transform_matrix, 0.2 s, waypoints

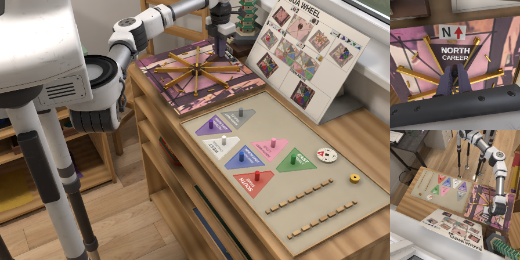R 710 477 87, -2 -1 -100, 33 -95 1, 13. Base. Camera 243 -871 939, 19 74 -65, 96 -29 -4
matrix: 0.945 0.326 -0.015 0.710 0.326 -0.945 -0.011 0.477 -0.018 0.006 -1.000 0.087; gripper: 0.013
base: 0.000 0.000 0.000

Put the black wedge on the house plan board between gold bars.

matrix: 0.948 0.318 -0.013 0.710 0.318 -0.948 -0.002 0.487 -0.013 -0.002 -1.000 0.075; gripper: 0.000
